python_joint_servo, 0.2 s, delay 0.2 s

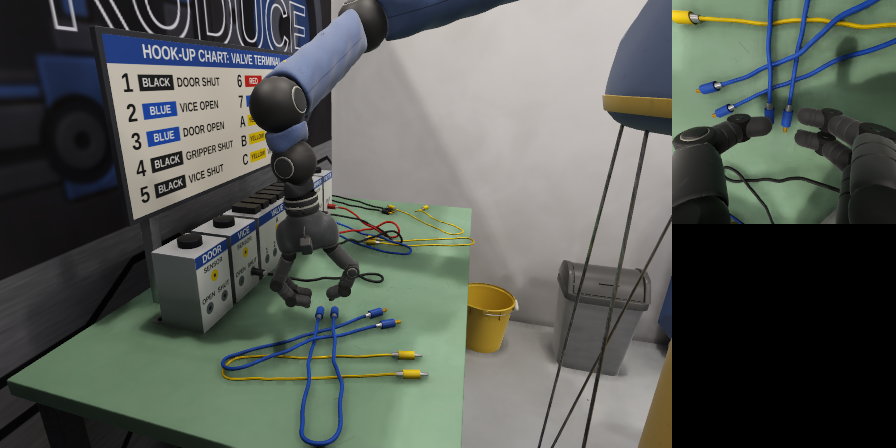R joints 76 26 -105 92 -73 -6 158, 681 -90 893, -15 0 -99, 99 -4 -15, 28, tips 0 -26 159, 15 24 160, -15 24 160. Torso joints 939. Base. Camera 673 595 1287, -3 -94 -33, -100 3 0
arm.servo_j([1.320, 0.459, -1.835, 1.611, -1.266, -0.108, 2.756])
arm.gripper.move(0.028)
arm.move_thumb(0.000, -0.026, 0.159)
arm.move_index(0.015, 0.024, 0.160)
arm.move_middle(-0.015, 0.024, 0.160)
torso.move(0.939)
base.move(0.000, 0.000, 0.000)

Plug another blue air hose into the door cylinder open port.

arm.servo_j([1.284, 0.424, -1.843, 1.553, -1.278, -0.132, 2.832])
arm.move_index(0.015, 0.025, 0.160)
